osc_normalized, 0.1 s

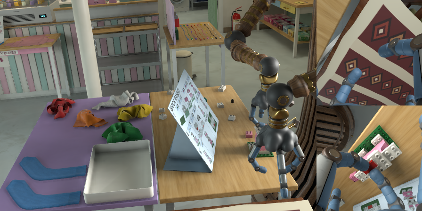R 350 319 120, 0 0 -100, 99 -11 0, 9, tips 0 -14 162, 121 0 175, 0 14 163, -117 0 177. L 451 706 158, 0 0 -100, -99 15 0, 53, tips 0 36 166, 146 0 158, 0 -36 166, -146 0 158. Base. Camera 858 1739 909, -2 -91 -41, -99 6 -8

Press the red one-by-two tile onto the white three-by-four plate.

[0.000, 0.000, 0.000, 0.000, 0.000, 0.000, 1.00, 0.000, 0.000, 0.000, 0.000, 0.000, 0.000, 0.000, 0.000, 0.000, 0.000, 0.000, 0.000, 0.000, 0.000, 0.000, 0.000, 0.000, 0.000, 0.46, 0.000, 0.000, 0.000, 0.000, 0.000, 0.000, 0.000, 0.000, 0.000, 0.000, 0.000, 0.000, 0.000, 0.000, 0.000]
